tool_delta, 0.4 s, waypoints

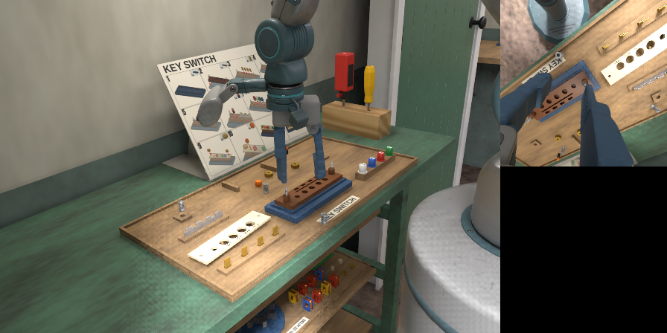R 49 348 753, -1 100 1, -100 -1 6, 52. Camera 442, -2 40 92, 100 6 0

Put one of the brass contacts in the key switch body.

R565524512501502426500
